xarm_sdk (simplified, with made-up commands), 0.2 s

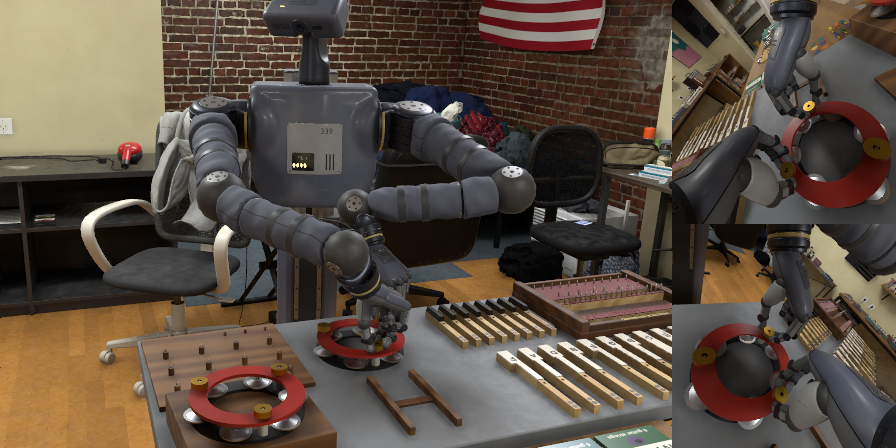R 532 91 48, 0 0 -100, -65 76 0, 17, tips 15 31 124, 24 63 125, 6 63 125, -10 40 63, -21 39 57. L 412 118 48, 0 0 -100, -82 -57 0, 17, tips 14 -30 124, 24 -63 125, 6 -62 125, -10 -41 64, -21 -39 57. Base. Camera 1655 -98 584, -96 9 -27, 9 100 3
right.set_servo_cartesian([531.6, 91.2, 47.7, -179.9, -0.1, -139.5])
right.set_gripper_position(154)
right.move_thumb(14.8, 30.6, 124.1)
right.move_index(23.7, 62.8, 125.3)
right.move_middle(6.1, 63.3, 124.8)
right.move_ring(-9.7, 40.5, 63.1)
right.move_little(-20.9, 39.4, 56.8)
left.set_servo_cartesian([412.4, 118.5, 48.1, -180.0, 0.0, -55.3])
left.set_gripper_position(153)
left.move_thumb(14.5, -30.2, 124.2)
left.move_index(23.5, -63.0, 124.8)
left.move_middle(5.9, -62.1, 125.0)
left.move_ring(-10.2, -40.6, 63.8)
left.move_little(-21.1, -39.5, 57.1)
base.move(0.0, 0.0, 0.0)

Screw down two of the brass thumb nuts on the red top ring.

right.set_servo_cartesian([530.8, 91.8, 48.6, -179.9, -0.1, -145.0])
right.set_gripper_position(24)
right.move_thumb(15.8, 38.3, 122.0)
right.move_index(23.0, 58.9, 124.3)
right.move_middle(6.2, 59.3, 123.3)
right.move_ring(-9.7, 40.6, 61.1)
right.move_little(-20.5, 39.4, 54.8)
left.set_servo_cartesian([412.9, 118.8, 48.3, -180.0, 0.0, -61.1])
left.set_gripper_position(21)
left.move_thumb(16.3, -45.1, 120.0)
left.move_index(22.8, -58.7, 123.3)
left.move_middle(5.6, -56.0, 122.4)
left.move_ring(-10.2, -40.6, 60.9)
left.move_little(-20.1, -39.3, 54.9)
